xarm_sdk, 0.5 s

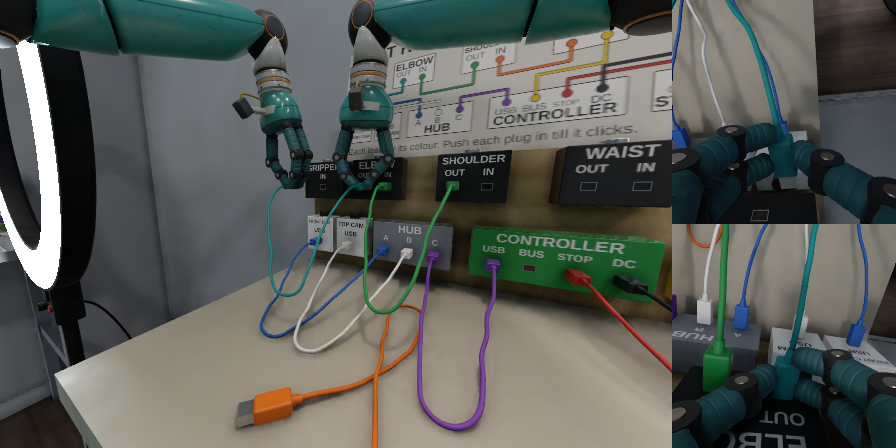R 600 -46 186, 10 3 -99, 27 96 6, 8, tips 0 -12 144, 12 13 146, -12 13 147. L 618 88 188, 5 -13 -99, 63 77 -7, 8, tips 0 12 144, 12 -13 146, -12 -13 147. Base. Head 0 9. Camera 186 1 173, 99 0 -16, 0 -100 0
right.set_servo_cartesian([600.0, -45.5, 185.8, 176.5, 5.2, 164.0])
right.set_gripper_position(52)
right.move_thumb(0.0, -11.8, 144.4)
right.move_index(11.5, 13.2, 145.9)
right.move_middle(-11.5, 12.8, 146.5)
left.set_servo_cartesian([617.6, 87.9, 187.6, -175.7, 7.0, 141.2])
left.set_gripper_position(54)
left.move_thumb(0.0, 12.4, 144.4)
left.move_index(11.5, -12.8, 145.8)
left.move_middle(-11.5, -12.7, 146.9)
base.move(0.0, 0.0, 0.0)
head.move(0.0, 9.3)

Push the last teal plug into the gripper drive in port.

right.set_servo_cartesian([602.1, -46.8, 184.5, 176.4, 5.6, 163.6])
right.set_gripper_position(0)
right.move_thumb(0.0, 13.4, 130.1)
right.move_index(11.5, -7.4, 136.4)
right.move_middle(-11.5, -9.5, 136.1)
left.set_servo_cartesian([620.3, 87.0, 185.9, -175.7, 6.8, 141.2])
left.set_gripper_position(0)
left.move_thumb(0.0, -5.8, 135.1)
left.move_index(11.5, 0.6, 140.5)
left.move_middle(-11.5, 4.5, 139.7)
base.move(0.6, -0.2, 0.0)
